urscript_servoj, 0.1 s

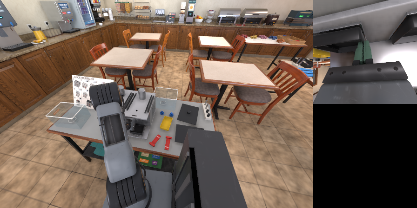R joints 64 43 123 -131 22 160, 210 -422 792, -4 -54 -84, 100 -8 0, 2. Torso joints 497. Base. Head -83 43. Camera -50 84 1531, 9 -73 -68, -99 -12 0
servoj([1.1108, 0.7458, 2.1443, -2.2863, 0.3785, 2.7879])
rq_move(250)
set_torso([0.497])
set_base([0.000, 0.000, 0.0000])
set_head([-1.4509, 0.7499])

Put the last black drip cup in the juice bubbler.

servoj([1.1123, 0.7223, 2.1564, -2.2591, 0.3700, 2.7570])
rq_move(255)
set_base([0.000, 0.000, 0.0001])
